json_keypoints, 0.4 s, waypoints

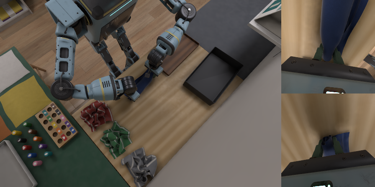R 452 -241 14, 1 0 -100, -100 -4 -1, 31. L 433 -29 15, -1 -1 -100, -100 -3 1, 30. Base. Camera 721 -421 1004, -23 23 -94, 70 71 0
{"right": {"points": [450.9, -240.9, 134.4, 477.2, -240.2, 14.6, 426.4, -242.1, 14.2]}, "left": {"points": [434.6, -27.9, 134.6, 408.3, -30.0, 14.9, 457.9, -28.4, 14.3]}, "base": [0.0, 0.0, 0.000]}

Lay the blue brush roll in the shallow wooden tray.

{"right": {"points": [450.7, -240.9, 134.7, 474.2, -240.4, 14.9, 429.3, -242.0, 14.5]}, "left": {"points": [434.7, -27.9, 134.4, 411.4, -29.9, 14.7, 455.0, -28.5, 14.2]}}
